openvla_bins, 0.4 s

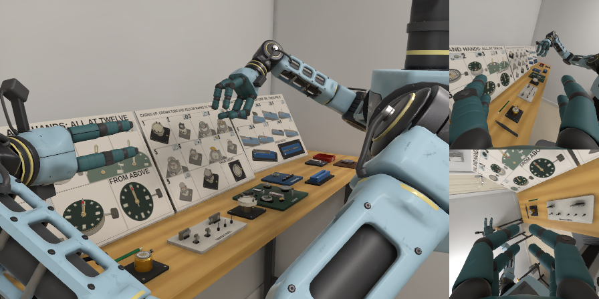R 0 -96 972, -52 69 -49, 47 72 52, 13, tips 19 -15 131, 19 15 131, -19 15 131, -19 -15 131. L -198 -4 568, 21 -13 97, 96 -16 -23, 112, tips 19 66 131, 19 -66 131, -19 -66 131, -19 66 131. Base. Camera 397, 1 -98 -21

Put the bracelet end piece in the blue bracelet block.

114 156 100 122 135 71 31 128 128 128 128 128 128 128 128 128 128 128 128 128 128 128 128 128 128 255 128 128 128 128 128 128 128 128 128 128 128 128 128 128 128
